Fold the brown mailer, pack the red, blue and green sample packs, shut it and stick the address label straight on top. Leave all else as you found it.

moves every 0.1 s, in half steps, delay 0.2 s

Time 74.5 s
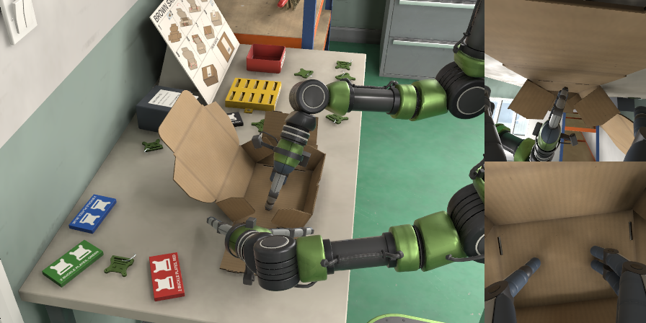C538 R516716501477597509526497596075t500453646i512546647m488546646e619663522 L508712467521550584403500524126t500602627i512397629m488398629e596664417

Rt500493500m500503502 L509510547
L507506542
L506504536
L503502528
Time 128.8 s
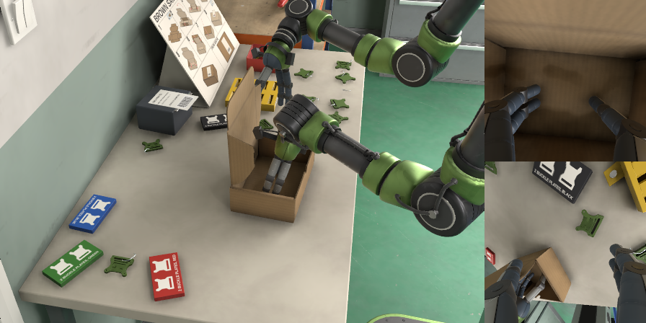C538 R516696568482590461558542570126t500425646i512574647m488575647e600657546 L518716511476597504529503596073t500545646i512455647m488455647e585662429

R561502473
R556500462 Lt500511500
R547500450
R531500438t500499499 Lm500501501
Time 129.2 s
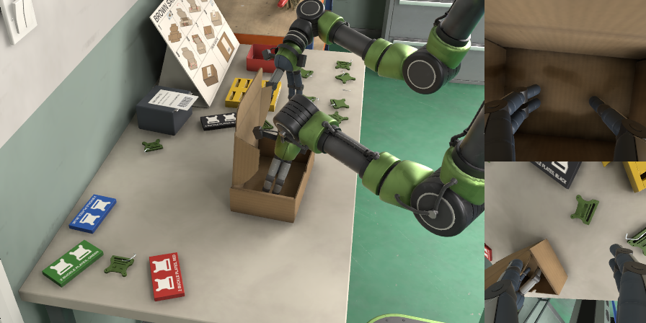C538 R524697565482590461558542570126t500425646i512574647m488575647e606659542 L518716511476597504529503596073t500545646i512455647m488455647e585662430

R514502430
R495502429t500497498 Lt500512500
R477502432
R459502441t500496499 Lt500512500
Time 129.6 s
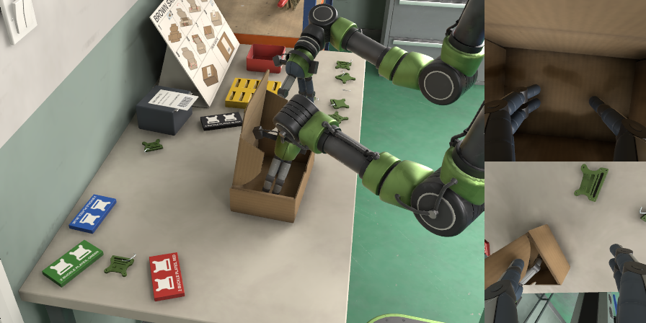C538 R529696555482590461559542569126t500427646i512574647m488575647e614662534 L518716511476597504529503596073t500545646i512455647m488455647e585662429

R444502453 Lt500512500
R438502469 Lm500500501
R440502485 Lt500513500
R449502497t500498499
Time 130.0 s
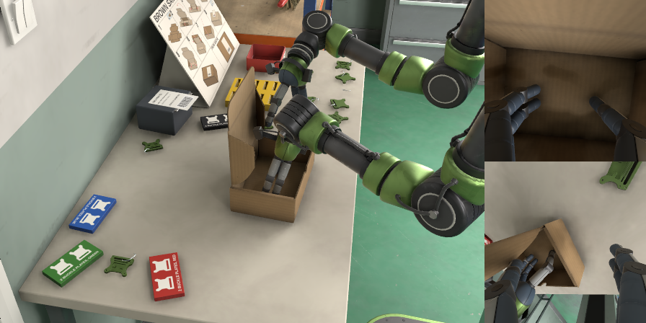C538 R523696545482590461558542570126t500425646i512574647m488575647e614662531 L518716511476597504529503596073t500545646i512455647m488455647e585662429

R458502505
R483502505
R511502503 Lm500499501
R544502509500500500500t500499499 Lt500513499m500499502
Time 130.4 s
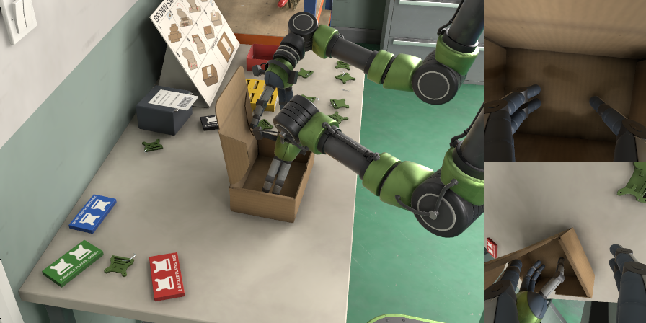C538 R515697544482590461558542570126t500424645i512574647m488575647e609661534 L518716511476597504529503596074t500546646i512455647m488456646e585662429

R571502524
R579500547 Lm500498502
R577502570
R558502569t500501500 Lt500510500m500498502
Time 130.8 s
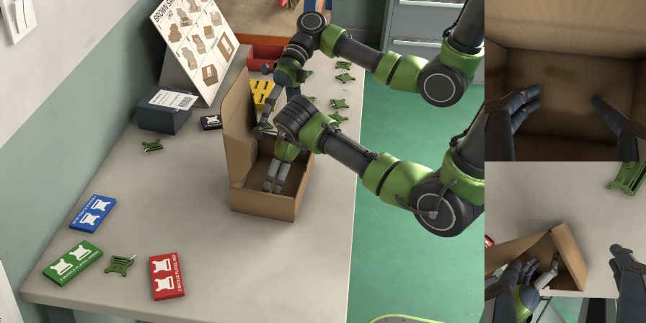C538 R523697546482590461557542570126t500424645i512574647m488575647e612662532 L517716511476597504528503596076t500548645i512455647m488455646e585662429

R532502547t500501501 Lt500509500
R512502522t500501501 Lm500498502
Lt500508500m500498502
hold
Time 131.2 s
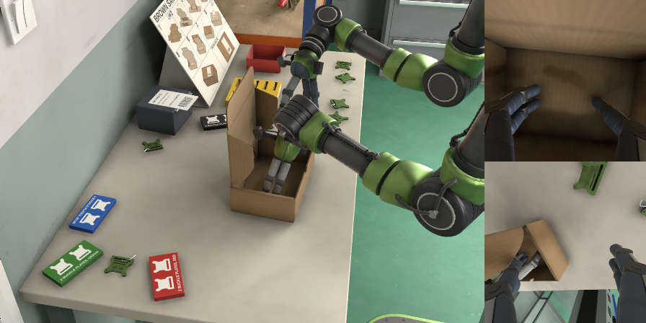C538 R532696556482590461558542570126t500424645i512574647m488575647e616662532 L518716511476597504528503596077t500549645i512455647m488455646e585662430

hold
Lt500507501
hold
R496502501 Lt500507501m500498502
Lt500507500
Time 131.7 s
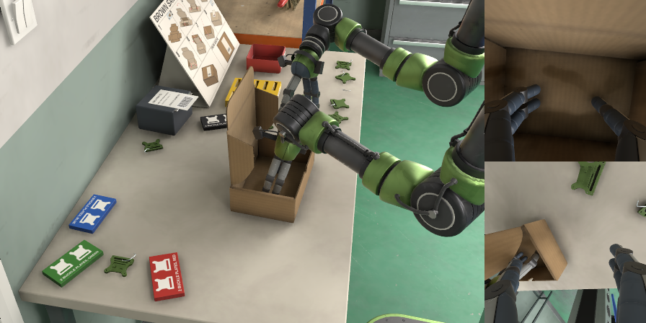C538 R533696556482590461558542570126t500425645i512574647m488575647e616662533 L518716511476597504528503596076t500548646i512455647m488454647e585662430

R496504501 Lt500506500
Lt500501500i500502500m500502501
Lt500495500i500504500m500505500
hold
Li500502500m500504500
R501498504502502501500 L502528491i500499500
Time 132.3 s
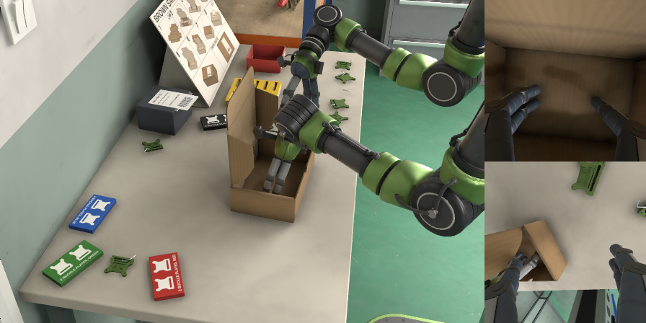C538 R532697556482590461558542570126t500425645i512574647m488575647e616662533 L518716511476597504528503596075t500547645i512456647m488453646e585662430

R517484524516508506500 L508498490t500504503i500492502m500498503
R538468548534516510500 L515460488t500518503i500478502m500489503
R555456564547524514500 L524426487t500526501i500475501m500475501
R561452564550524515500 L526394489t500520499i500482499m500481500
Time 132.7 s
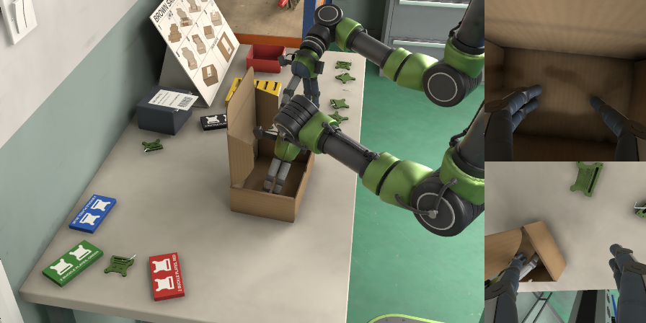C538 R533696557481591463558541570126t500425645i512574647m488575647e617663532 L518716511476597504528503596075t500547645i512456647m488453646e585662429

R549462545538518510500 L529388476t500512497i500487497m500486498
L525398456500498500500i500493498
R508494508 L515428419501496498500t500503499
L504458385503494495500
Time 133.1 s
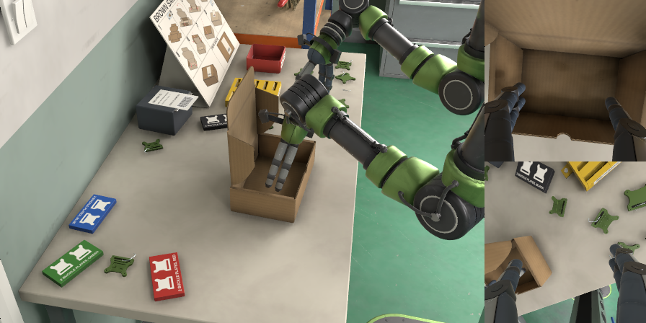C538 R541689568470595490565527571126t500425645i512574647m488574647e625664524 L522702509476597503528504596125t500572646i512430648m488429648e587662428

R499502498500500500500 L491482359502492493500m500499500
L476492351502490493500
L458500354502488493500
L440506361500484494500
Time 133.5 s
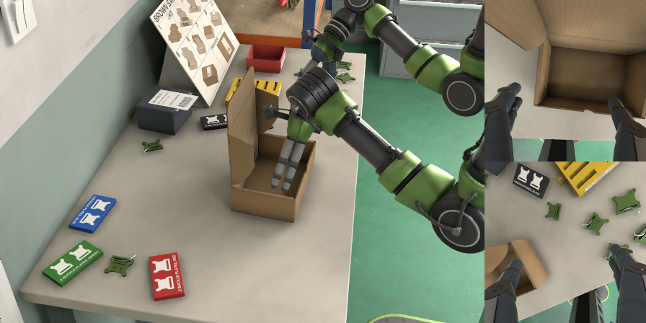C538 R542689570470595494565525571126t500425645i512574647m488574647e626664524 L523693493478597504526502597126t500575645i512426647m488426647e593663420

R500500500 L420512373500480494500
L404516383500476494500
L389520397500474494500
L380522408498472494500
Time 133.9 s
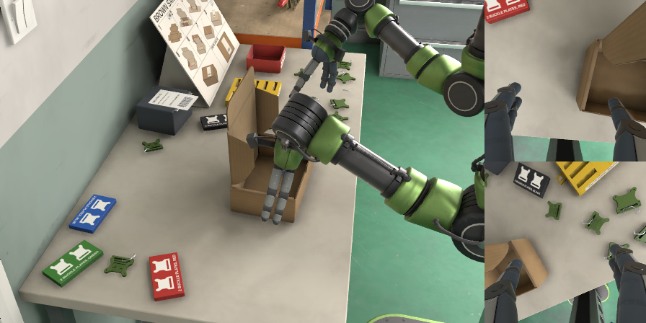C538 R542689569470595494565525571126t500425645i512574647m488574647e626664524 L514693469481598504518500598126t500575645i512426647m488426647e597664417

L373524421498472494500
L369524430498470494500
L368526442498472494500
L369526453497472497500
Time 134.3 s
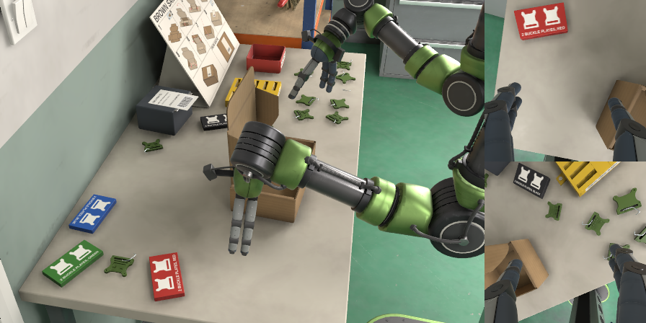C538 R542689569470595494565525571126t500425645i512574647m488574647e626664524 L495697454485599501502499600126t500575645i512426647m488426647e585663419

L371526458497474497500
L378524463499476496500
L415516475499482498500
hold
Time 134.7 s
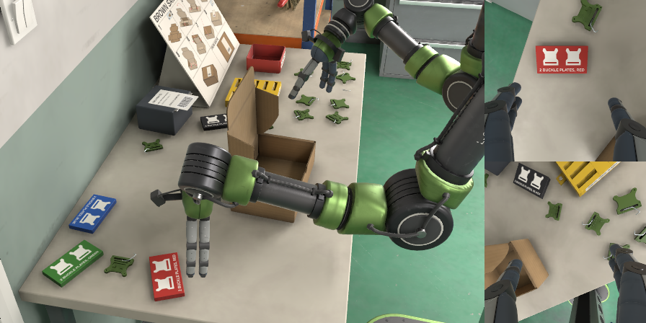C538 R542689569470595494565525571126t500425645i512574647m488574647e626664524 L472701445489599498486500599126t500575645i512426647m488426647e566658420

L489500497
hold
hold
L502500499
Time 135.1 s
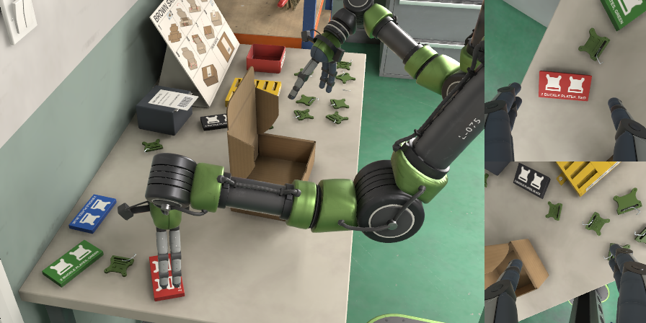C538 R542689569470595494565525571126t500425645i512574647m488574647e626664523 L461703441490600497478500598126t500575645i512426647m488426647e557654419

hold
L502500499
R504498499 L504498499
R506498498 L506498498
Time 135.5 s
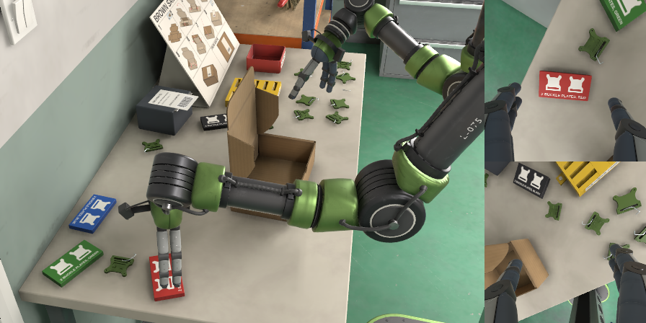C538 R542689569470595494565525571126t500425645i512574647m488574647e626664524 L461703441490599497478500598126t500575645i512426647m488426647e557654419

hold
hold
hold
hold
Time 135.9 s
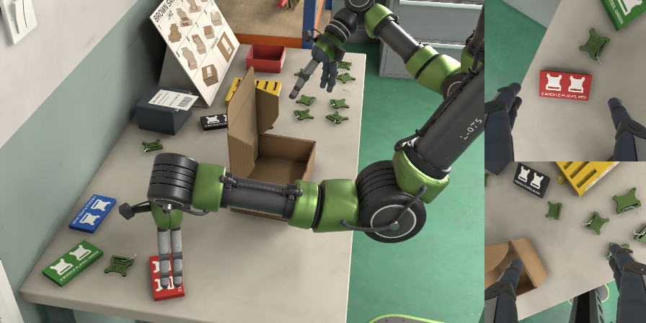C538 R542689569470595494565525571126t500425645i512574647m488574647e626664523 L462703441490599497478500598126t500575645i512426647m488426647e557654419

L502522499
L502544499
L502558499
L502558499
L502550499
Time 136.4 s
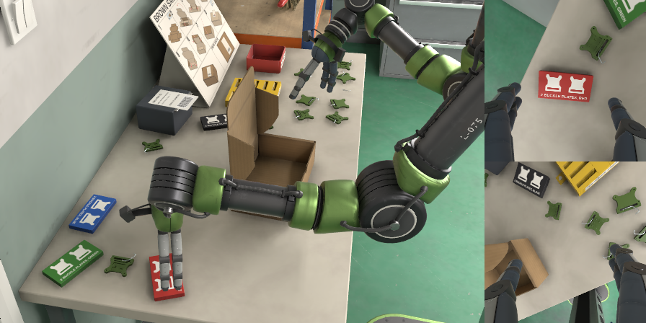C538 R542689569470595494565525571126t500425645i512574647m488574647e626664523 L462708441490599497478500598126t500575645i512426647m488426647e557655419

L502542499
L502526499
hold
hold
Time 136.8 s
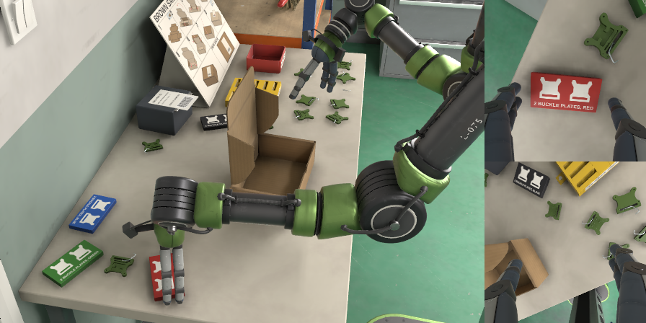C538 R542689569470595494565525571126t500425645i512574647m488574647e626664523 L462716441490600497478500598126t500575645i512426647m488426647e557654419

hold
hold
hold
L502496499
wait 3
